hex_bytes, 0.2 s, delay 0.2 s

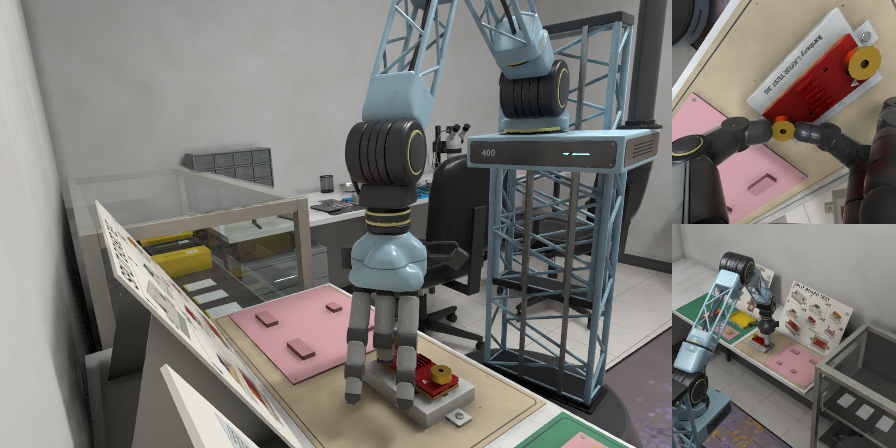R 60 320 536, -1 100 -1, -25 -1 -97, 19, tips 0 -23 157, 30 112 167, 0 19 159, -30 114 165. Camera 357, -1 24 97, 100 6 0

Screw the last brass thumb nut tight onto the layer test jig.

7FB7F68028017FBCF8F8E8008008008007F48058008008008007BF82C
